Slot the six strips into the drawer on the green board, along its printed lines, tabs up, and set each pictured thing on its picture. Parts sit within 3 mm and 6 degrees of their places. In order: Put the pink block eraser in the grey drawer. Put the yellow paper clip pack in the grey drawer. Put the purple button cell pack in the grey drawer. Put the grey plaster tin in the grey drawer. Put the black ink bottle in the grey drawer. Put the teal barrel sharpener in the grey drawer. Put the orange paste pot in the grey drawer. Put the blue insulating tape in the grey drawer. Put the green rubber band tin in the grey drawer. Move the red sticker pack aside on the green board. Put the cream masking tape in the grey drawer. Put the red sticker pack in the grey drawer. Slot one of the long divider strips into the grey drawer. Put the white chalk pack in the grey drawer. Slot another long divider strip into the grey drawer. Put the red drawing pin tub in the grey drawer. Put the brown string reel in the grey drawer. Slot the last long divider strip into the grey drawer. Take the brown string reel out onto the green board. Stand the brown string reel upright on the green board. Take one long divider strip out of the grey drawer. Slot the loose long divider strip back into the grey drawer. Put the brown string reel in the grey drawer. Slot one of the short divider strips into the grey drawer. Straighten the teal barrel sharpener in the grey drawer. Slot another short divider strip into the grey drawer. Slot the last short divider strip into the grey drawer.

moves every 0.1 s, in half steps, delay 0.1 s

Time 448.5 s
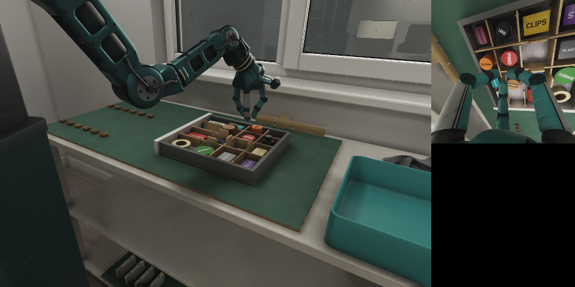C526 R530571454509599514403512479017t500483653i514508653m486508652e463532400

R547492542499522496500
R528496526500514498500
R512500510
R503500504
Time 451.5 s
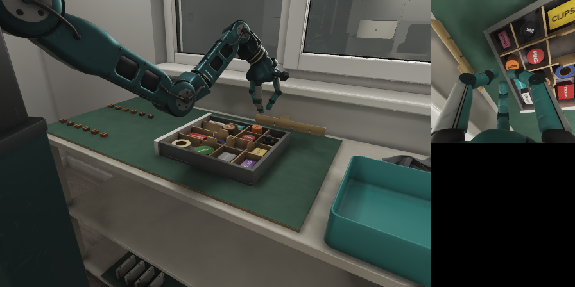C526 R539570461513599511401514492017t500483653i514508653m486508652e475550414

Re507520509
R500500500e507516507
Re505514505
Re505510505
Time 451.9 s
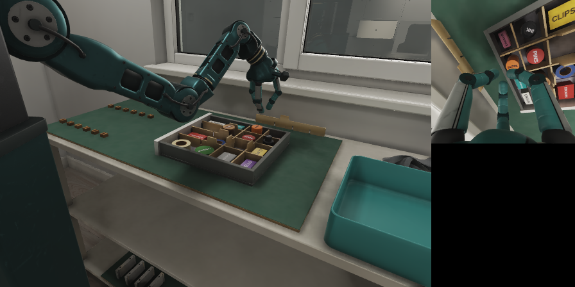C526 R539570461513599511401514492017t500483653i514508653m486508652e476554415

hold
R500502500e503508504
hold
hold
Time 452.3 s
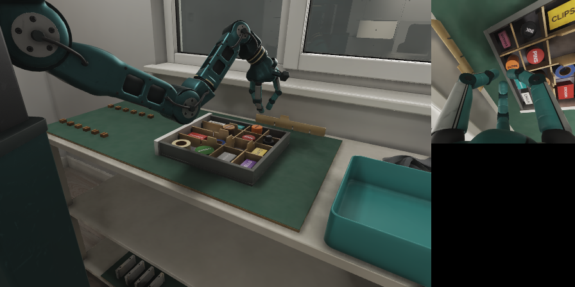C526 R539570461513599511401514492017t500483653i514508653m486508652e477555416

hold
hold
hold
R507502507502500498500t500496500i504502500m496503500
R517502516506502497500
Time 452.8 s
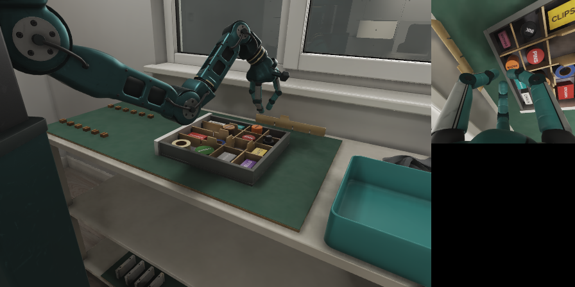C526 R539570461513599511401514492017t500483653i514508653m486508652e477555416

R535502533513504494500
R552506547521504491500i502501500
R565512559528506486500
R570516564536506482500
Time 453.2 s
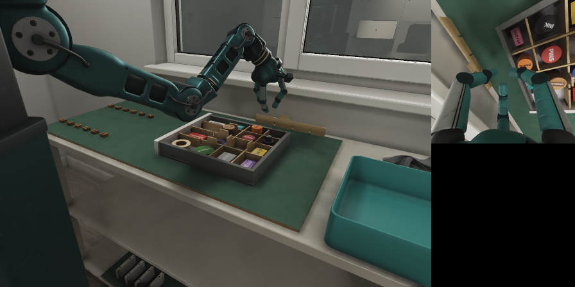C526 R547571469518596521402519496025t500479653i518511653m482511652e479551417

R564522561546508481500
R550524551552510480500
R531518534544508483500
R515510518528504488500
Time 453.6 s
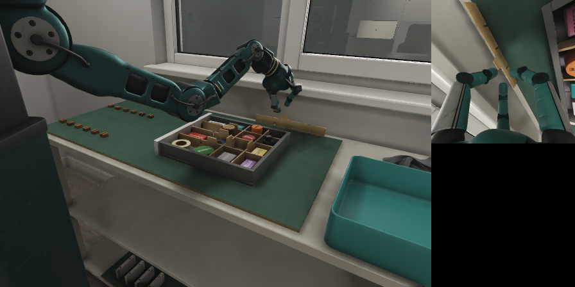C526 R559575482531583547405530510026t500479653i519511653m482511652e479555414

R505502505515502494500
hold
hold
hold
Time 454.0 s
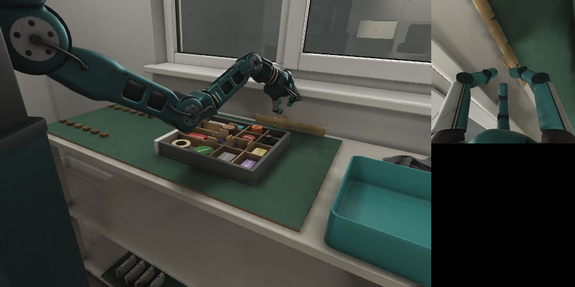C526 R560575483534577554406532514026t500479653i519511653m482511652e478558412

R503508506
R508516513
R516526524
R521534531498502500500
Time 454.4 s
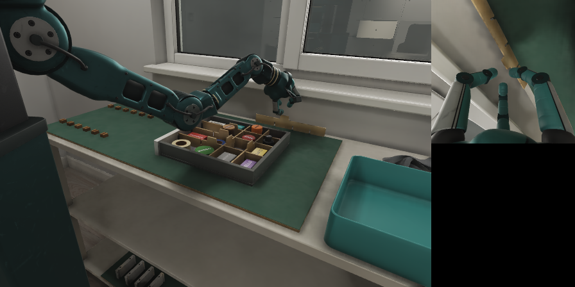C526 R562577485534577554406532514026t500479653i519511653m482511652e479555414

R521540535
R517540532
R509538519
R503534506
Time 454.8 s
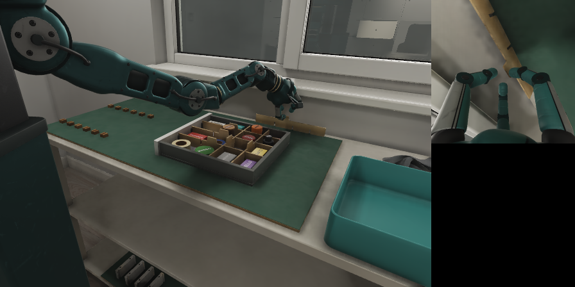C526 R566585492534577553406532514026t500479653i519511653m482511652e482546418

R500526500
R500516500
hold
hold
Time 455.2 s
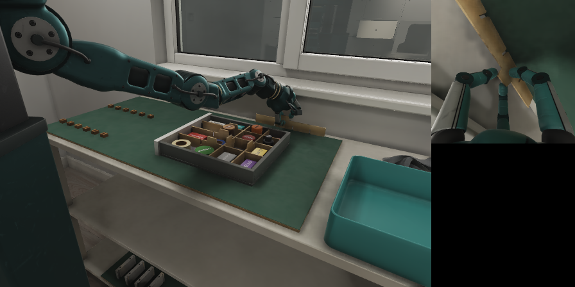C526 R566590492535577553406532514026t500479653i519511653m482511652e482545418

hold
Rt500506500i495497500m504498500
hold
Rt500506500m504498500
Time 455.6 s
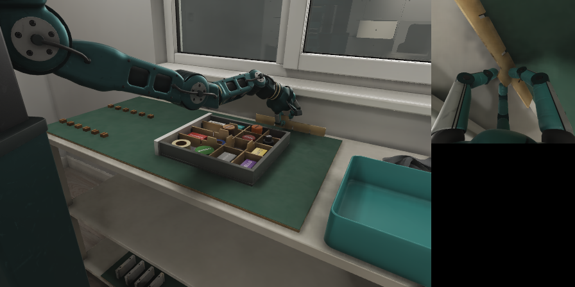C526 R566590492535577553406532514019t500483653i516509653m484509652e482545418

Rt500506500m504498500
Rt500500499i500500499m504498500
Rm504498500
Rm504497500
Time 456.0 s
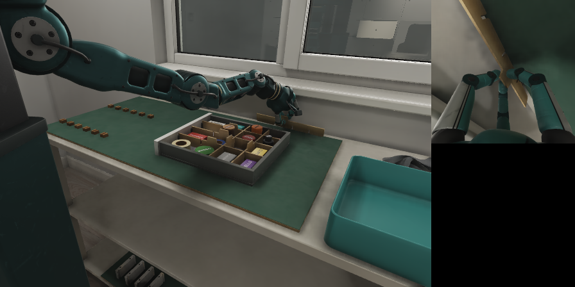C526 R566590492535577553406532514013t500485652i515508652m489507653e482545418

Rt500499500m504497500
Rm505497500
Rm505497500
Rm503498499
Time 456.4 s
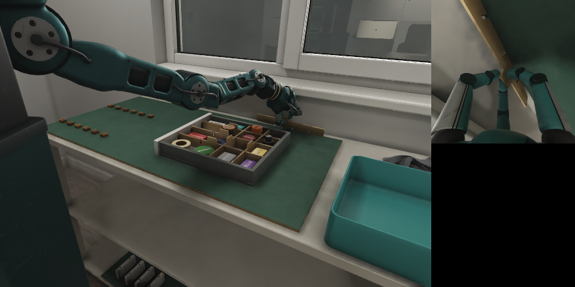C526 R566590492535577553406532514011t500484652i515509652m493504653e482545418

Rt500508496i491495495m509495493
Rt500515492i481489489m518490486
Rt500519489i475486483m522487481
Rt500513493i480489487m518490486
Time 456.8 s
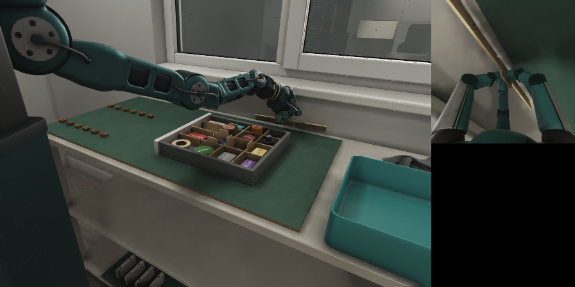C526 R566590492535577553406532514001t500491649i511506650m497502650e482545418

Rt500514492i479488485m521488483
R500498500
R500494500
R500484500502498500500
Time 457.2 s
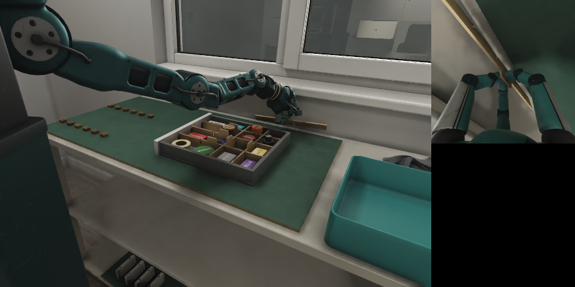C526 R566590492535577553406532514000t500491649i511506650m497502650e482546418

R500470500
R497462492
R489460481
R481462468
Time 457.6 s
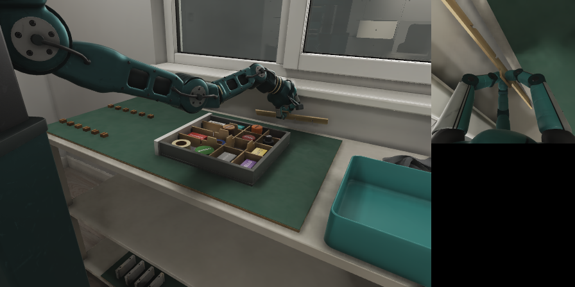C526 R565583490534577554406532514000t500491649i511506650m497502650e481550416

R476458463
R477462467
R484474476
R492486487
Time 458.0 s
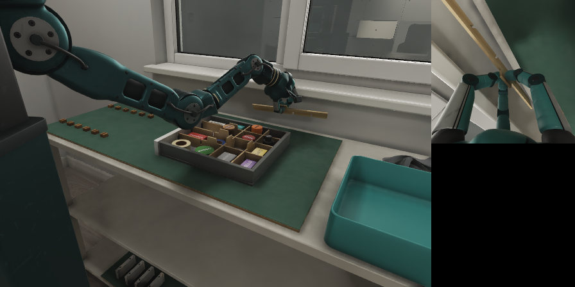C526 R561575484534577554406532514000t500491649i511506650m497502650e478557413

hold
hold
hold
hold
R493496493497504507500
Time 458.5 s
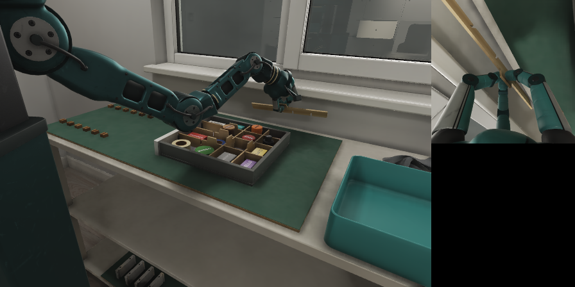C526 R560575483534577554406532514000t500491649i511506650m497502650e478558412

R481492483494510513500
R465480471489520522500
R449472457484530529500
R435468447479540536500
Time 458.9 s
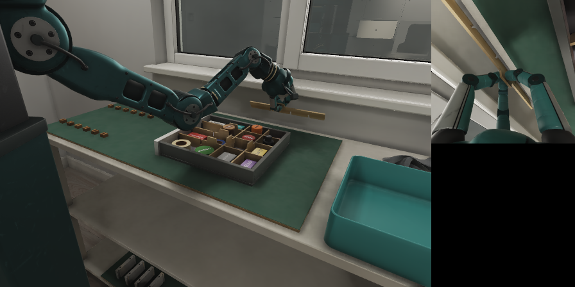C526 R556572479530583547405523522000t500491649i511506650m497502650e478556415

R428478440475546538500
R424488437471550537500
R426500438471550535500
R443504454476540526500
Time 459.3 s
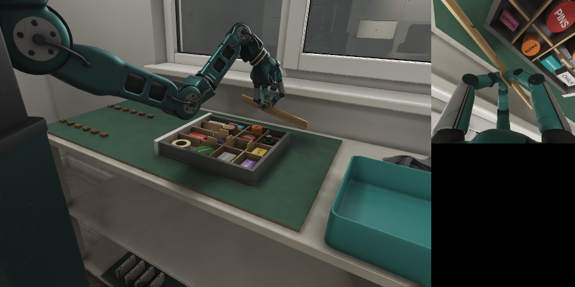C526 R541569466520595524413506549000t500491649i511506650m497502650e476550420

R463504471484526517500
R484502486491512507500
R495500495
hold
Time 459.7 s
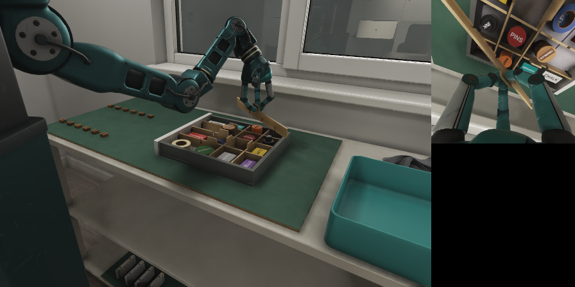C526 R534570460513598512422503562000t500491649i511506650m497502650e476549422

hold
R500500500
hold
R500502500e500496498
Re497494496
Re497492496
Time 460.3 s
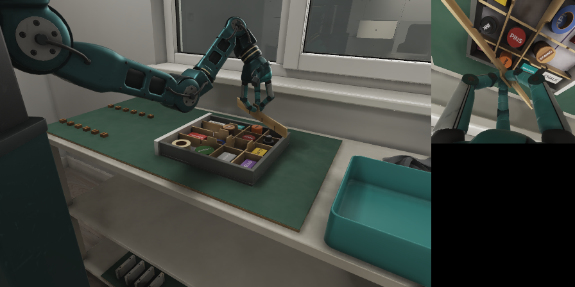C526 R534570460513598512422503562000t500491649i511506650m497502650e476548421

Re497492496
Re495488495
Re495484495
Re495484493
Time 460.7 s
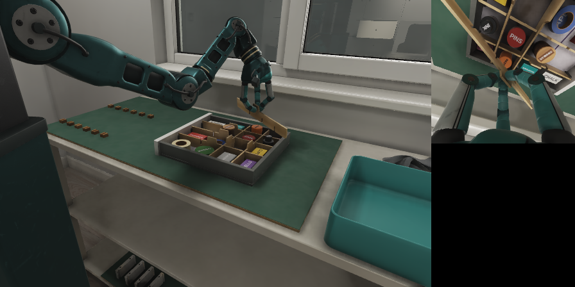C526 R534570460513598512422503562000t500491649i511506650m497502650e475545420

Re493482493
Re493478493
Re493476491
Re493476491
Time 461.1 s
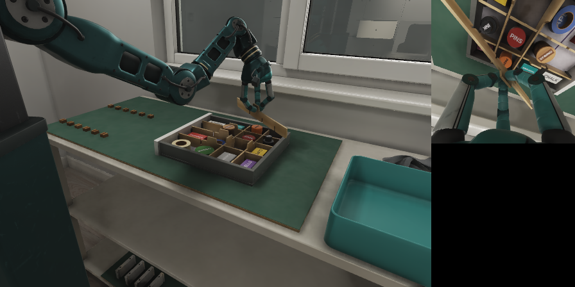C526 R534570460513598512422503562000t500491649i511506650m497502650e473541419

Re493474491
Re493472491
R500500500e493470491
Re493468493
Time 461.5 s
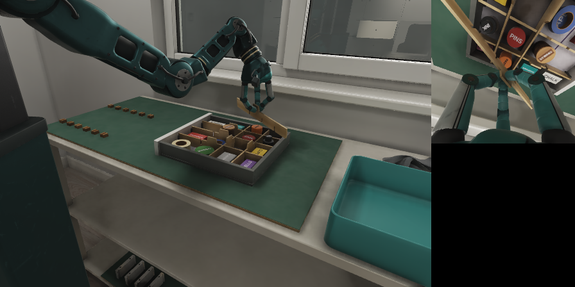C526 R534570460513598512422503562000t500491649i511506650m497502650e472535417

Re493468493
Re495466493
Re495466493
Re495466495
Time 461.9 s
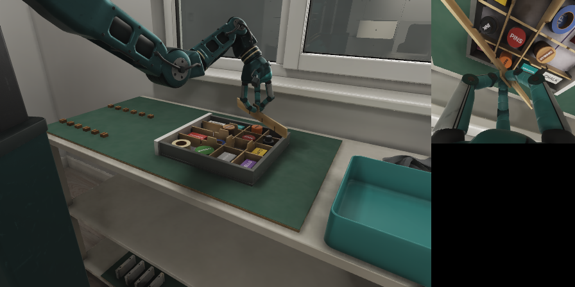C526 R534570460513598511422503562000t500491649i511506650m497502650e470528416

Re495468497
Re497470496
Re497472496
Re498472498
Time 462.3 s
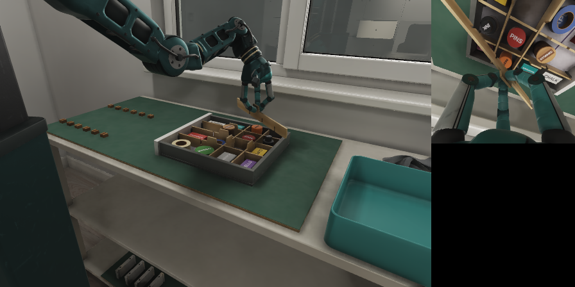C526 R534570460513598511422503562000t500491649i511506650m497502650e470522415

R500498500e500476498
Re500480500
Re500484500
hold
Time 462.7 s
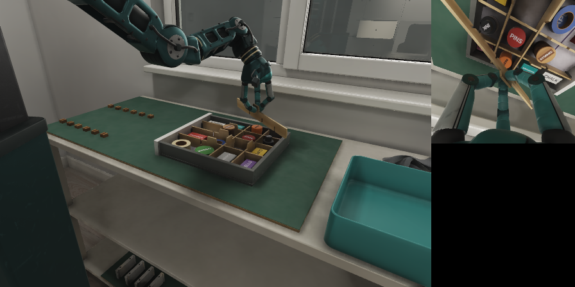C526 R534570460513598512422503562000t500491649i511506650m497502650e469518414

Re500492500
hold
R500496500
hold
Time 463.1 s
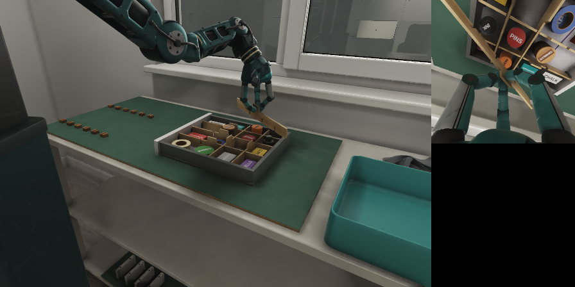C526 R534570460513598512422503562000t500491649i511506650m497502650e469517414

hold
hold
R498488502502502500500
R499474506508508499500
R501456520522526499500
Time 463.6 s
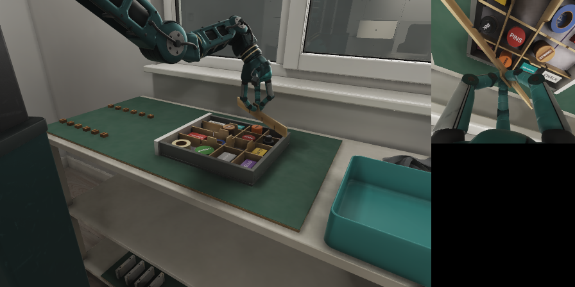C526 R534568460514598514423502564000t500491649i511506650m497502650e469517414

R502444530536544497500
R503444534544556497500
R503454532544558497500
R506462527544560499500
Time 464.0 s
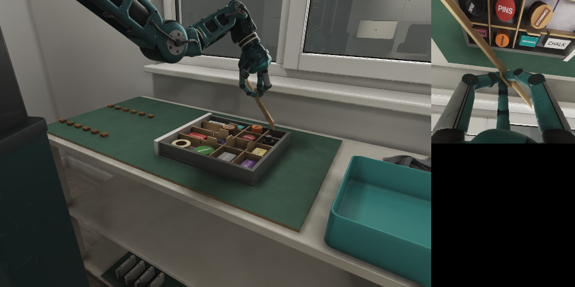C526 R535557467524591534450482585000t500491649i511506650m497502650e470516414

R505468521545560501500
R506474513543562504500
R507476509543562504500
R507480503541562504500
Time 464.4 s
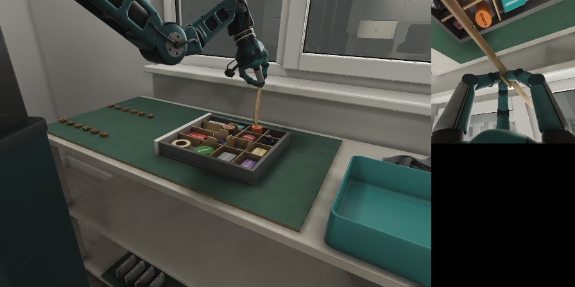C526 R537551471541579546489454588000t500491649i511506650m497502650e469518413

R506484497539562506500
R505486491540562508500
R504490485540564510500
R501494480538564512500
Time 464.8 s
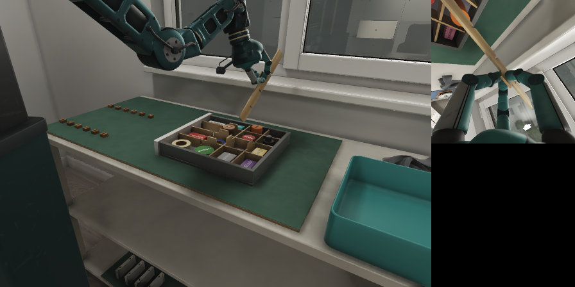C526 R538548470558568545528432568000t500491649i511506650m497502650e468521411

R499498478536564513500
R494504477537564515500
R492510475537564517500
R490516471535564517500
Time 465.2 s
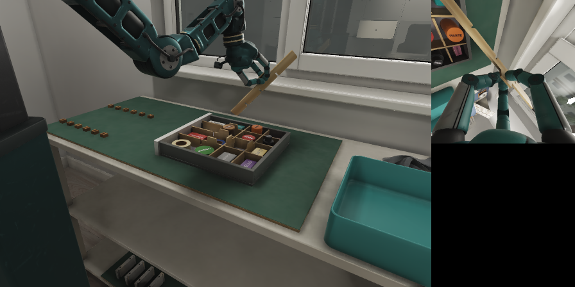C526 R537548465569565533558424529000t500491649i511506650m497502650e466525407

R485522468533564519500
R481530466532564522500
R477532469532564524500
R472538472532564524500
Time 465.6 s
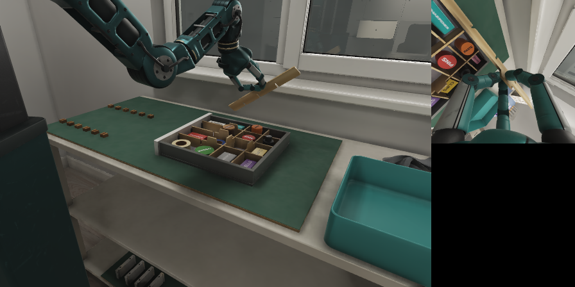C526 R533555457569571514572435476000t500491649i511506650m497502650e464529403

R465540471530564526500
R460542474528562528500
R456542476528562528500
R452542479527562530500
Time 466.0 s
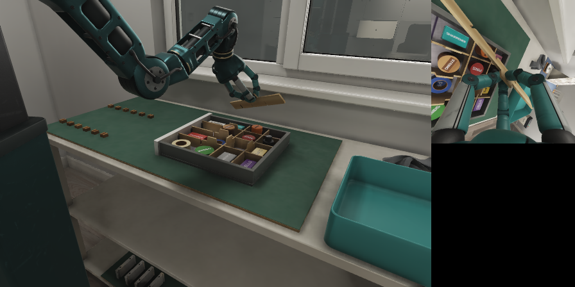C526 R526563452559580502564454438000t500491649i511506650m497502650e459534398

R446538480527562532500
R441534485525562535500
R436532489524562537500
R433524496524562537500
